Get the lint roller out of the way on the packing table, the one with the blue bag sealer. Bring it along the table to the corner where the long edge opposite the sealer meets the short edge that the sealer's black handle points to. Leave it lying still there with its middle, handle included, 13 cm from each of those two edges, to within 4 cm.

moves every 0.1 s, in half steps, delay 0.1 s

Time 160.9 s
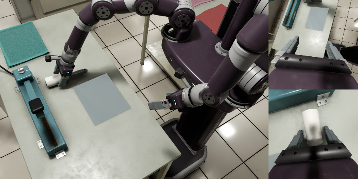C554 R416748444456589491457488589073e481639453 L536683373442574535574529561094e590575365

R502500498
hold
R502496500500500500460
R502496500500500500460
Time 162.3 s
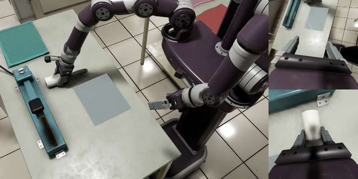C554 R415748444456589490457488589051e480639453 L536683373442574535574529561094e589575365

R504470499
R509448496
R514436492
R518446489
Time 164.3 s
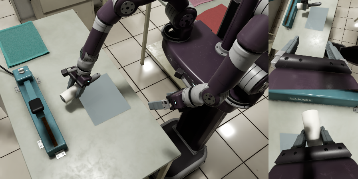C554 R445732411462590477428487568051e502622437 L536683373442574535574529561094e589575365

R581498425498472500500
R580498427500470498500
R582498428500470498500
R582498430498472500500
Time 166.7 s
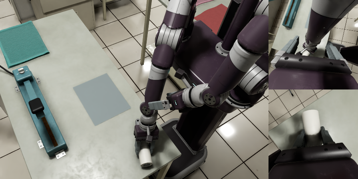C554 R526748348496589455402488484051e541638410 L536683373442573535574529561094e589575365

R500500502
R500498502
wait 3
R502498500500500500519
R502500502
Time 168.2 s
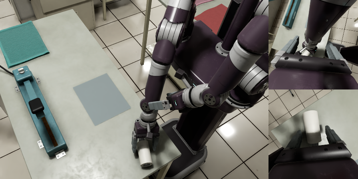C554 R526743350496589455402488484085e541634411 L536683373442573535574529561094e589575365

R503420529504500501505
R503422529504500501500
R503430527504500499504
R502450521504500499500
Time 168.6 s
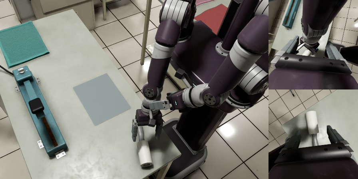C554 R527726356496590456402487483094e542617415 L536683373442573535574529561094e589575365

R501468514
R501484508
hold
hold
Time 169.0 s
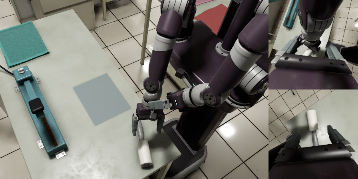C554 R527721358496591458402488483093e542609416 L536682373441573535574530560094e590575365

L504488501
L506468499
L514448492
R502498502500500500500 L519438487
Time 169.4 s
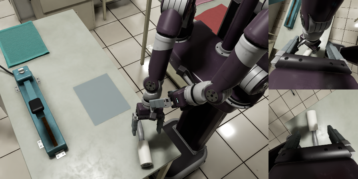C554 R527720358496591458402488483093e542608416 L537676371442573535574529561094e596571368

L519448487
L516464489
L509480494
hold
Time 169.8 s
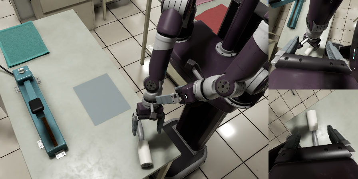C554 R527720358496591458402488483093e542608416 L540667369442573535574530561094e604568373

hold
hold
R502498502
L499498504
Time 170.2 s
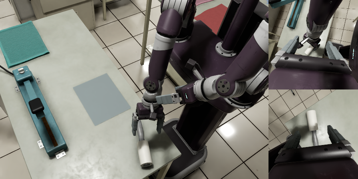C554 R527720358496591458402488483093e542608416 L540667369442573535574529561094e604568373

L499496504
hold
hold
hold
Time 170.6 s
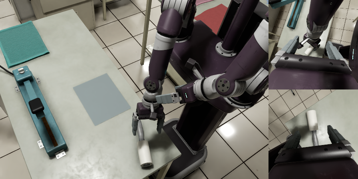C554 R527720358496591458402488483093e542608416 L540667369442573535574529561094e604568374

hold
hold
hold
hold
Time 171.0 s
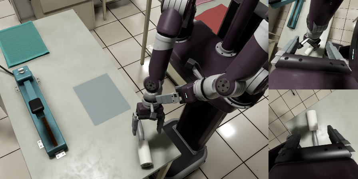C554 R527720358496591458402488483093e542608416 L540667369442573535574529561094e604568374

hold
hold
hold
hold
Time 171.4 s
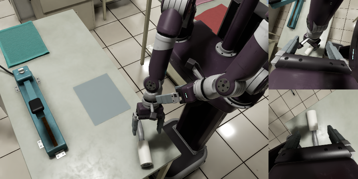C554 R527720358496591458402488483093e542608416 L540667369442573535574529561094e604568374

done
